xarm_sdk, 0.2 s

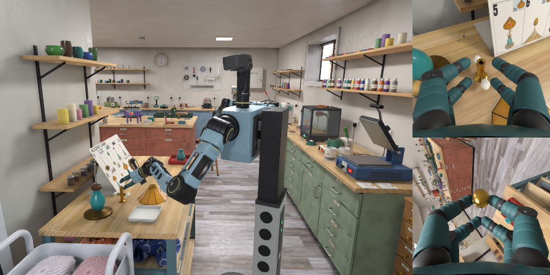R 456 -614 1147, 58 -57 -58, -34 47 -81, 19, tips 19 -18 131, 19 17 130, -19 6 127, -19 -6 127. L 599 204 910, 83 -2 -56, -2 -100 0, 31, tips 18 23 131, 19 -23 131, -19 -23 131, -19 23 131. Base. Camera -335 1215 1441, 42 -88 -21, -90 -43 1
right.set_servo_cartesian([455.8, -614.1, 1146.7, -125.3, 4.4, -137.6])
right.set_gripper_position(145)
right.move_thumb(18.8, -17.9, 130.8)
right.move_index(18.6, 17.4, 130.2)
right.move_middle(-18.6, 5.7, 126.8)
right.move_ring(-18.6, -5.7, 127.0)
left.set_servo_cartesian([599.0, 203.9, 910.5, 179.9, -55.8, -1.2])
left.set_gripper_position(232)
left.move_thumb(18.3, 23.4, 131.5)
left.move_index(18.6, -23.3, 131.1)
left.move_middle(-18.6, -23.4, 131.3)
left.move_ring(-18.6, 23.5, 130.9)
base.move(0.0, 0.0, 0.0)

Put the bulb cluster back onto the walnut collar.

right.set_servo_cartesian([455.8, -614.0, 1146.9, -125.3, 4.3, -137.6])
right.set_gripper_position(33)
right.move_thumb(18.8, -3.9, 125.8)
right.move_index(17.6, -6.6, 119.2)
right.move_middle(-18.6, -4.3, 121.5)
right.move_ring(-18.6, 5.0, 121.7)
left.set_servo_cartesian([601.7, 204.3, 909.2, 179.8, -55.8, -1.2])
left.set_gripper_position(234)
left.move_index(18.6, -23.1, 131.3)
left.move_middle(-18.6, -23.2, 131.5)
left.move_ring(-18.6, 24.0, 131.2)
base.move(-0.2, -0.1, 0.0)
